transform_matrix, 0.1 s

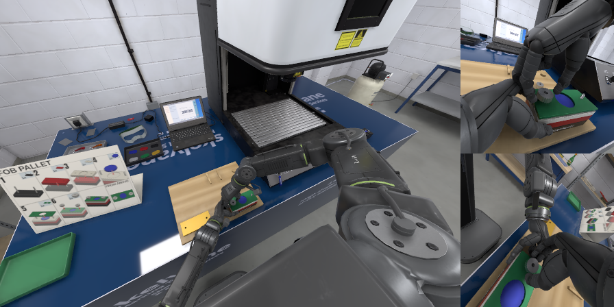R 391 -177 87, 0 -17 -99, 2 99 -17, 30, tips 12 17 104, 20 60 105, 5 59 104, -8 34 50, -18 33 45. L 389 -182 40, 0 -84 -55, -100 0 0, 51, tips 13 -8 105, 20 -72 105, 5 -72 105, -8 -36 47, -18 -35 43. Base. Head -26 47. Camera 125 -37 723, 61 -30 -73, -44 -90 0
right matrix: -1.000 0.020 0.003 0.391 0.019 0.986 -0.168 -0.177 -0.006 -0.168 -0.986 0.087; gripper: 0.030; thumb: 0.012 0.017 0.104; index: 0.020 0.060 0.105; middle: 0.005 0.059 0.104; ring: -0.008 0.034 0.050; little: -0.018 0.033 0.045
left matrix: 0.003 -1.000 -0.003 0.389 -0.545 0.001 -0.838 -0.182 0.838 0.005 -0.545 0.040; gripper: 0.051; thumb: 0.013 -0.008 0.105; index: 0.020 -0.072 0.105; middle: 0.005 -0.072 0.105; ring: -0.008 -0.036 0.047; little: -0.018 -0.035 0.043
base: 0.000 0.000 0.000
head: -0.453 0.821

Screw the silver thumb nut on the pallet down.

right matrix: -0.820 -0.565 0.093 0.389 -0.573 0.809 -0.132 -0.178 0.000 -0.161 -0.987 0.086; gripper: 0.026; thumb: 0.012 0.020 0.104; index: 0.019 0.058 0.105; ring: -0.009 0.034 0.055; little: -0.018 0.033 0.050
left matrix: 0.001 -1.000 -0.002 0.389 -0.546 0.001 -0.838 -0.182 0.838 0.002 -0.546 0.041; gripper: 0.037; thumb: 0.015 -0.029 0.102; index: 0.019 -0.062 0.105; middle: 0.005 -0.061 0.103; ring: -0.008 -0.037 0.047
